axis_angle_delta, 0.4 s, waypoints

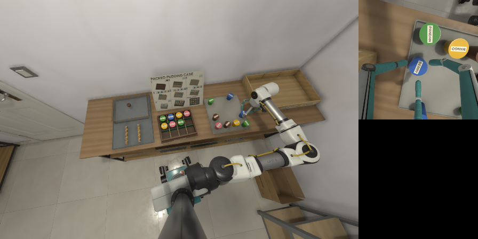R 354 -677 79, 0 0 -100, 45 89 0, 59, tips 0 -36 200, 31 18 199, -31 18 199. Base. Camera 96 -31 981, 38 -12 -92, -32 -95 -1

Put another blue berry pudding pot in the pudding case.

position: 0.0 0.1 -2.2; rotation: -0.24 0.45 0.86 0.4; gripper: 5.9; thumb: 0.0 0.0 0.0; index: 0.0 0.0 0.0; middle: 0.0 0.0 0.0
base: 0.0 0.1 0.0
